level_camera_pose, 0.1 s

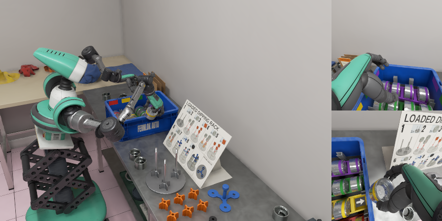R -65 861 1543, -33 90 28, 90 39 -19, 60, tips 15 9 125, 24 83 125, 6 84 125, -10 43 56, -22 42 51. L -157 815 1750, 63 77 -12, -52 31 -80, 74, tips 15 -2 125, 24 -92 125, 6 -91 126, -10 -40 66, -21 -40 59. Base. Camera 1059, 1 49 87, 100 -1 0
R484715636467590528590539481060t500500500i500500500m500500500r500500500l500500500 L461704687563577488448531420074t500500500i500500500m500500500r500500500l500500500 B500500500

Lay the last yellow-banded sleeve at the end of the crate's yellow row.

R481709650459583537586549484045t501519498i499491499m500490498 L461694692573567490459532415075r500500499l500501501
